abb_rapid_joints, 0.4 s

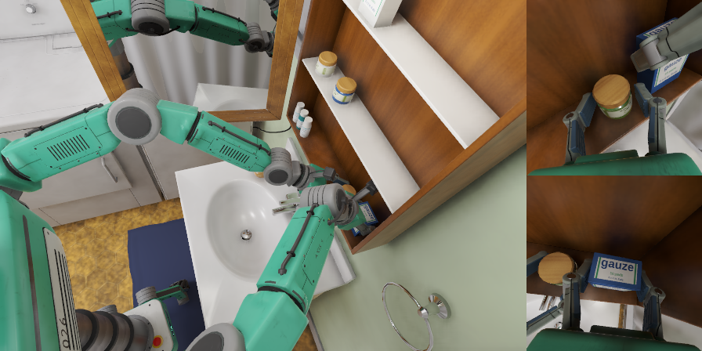R joints 119 -1 41 56 -80 -48 69, 788 -117 403, 70 -13 -70, -19 -98 -1, 58. L joints 113 -4 34 57 -18 3 -16, 799 -34 369, 75 -52 -41, -57 -82 0, 59. Torso joints 393. Base. Camera 378 -240 1058, 30 44 -85, 89 -45 8
T_ROB_R: MoveAbsJ [119.3,-0.9,41.2,55.7,-79.8,-47.9,68.6], vmax, fine, tool0;
T_ROB_R: g_MoveTo 57.7;
T_ROB_L: MoveAbsJ [113.0,-4.5,34.3,57.2,-17.8,2.5,-15.7], vmax, fine, tool0;
T_ROB_L: g_MoveTo 59.0;
Set_torso [393.3];
Set_base [0.0,0.0,0.0];

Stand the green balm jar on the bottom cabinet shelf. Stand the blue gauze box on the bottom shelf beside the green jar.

T_ROB_R: MoveAbsJ [119.1,-0.9,41.1,55.8,-79.8,-47.9,68.6], vmax, fine, tool0;
T_ROB_R: g_MoveTo 48.2;
T_ROB_L: MoveAbsJ [121.2,-0.1,31.3,75.0,-16.2,11.5,-15.2], vmax, fine, tool0;
T_ROB_L: g_MoveTo 59.7;
Set_base [0.0,-0.2,0.0];
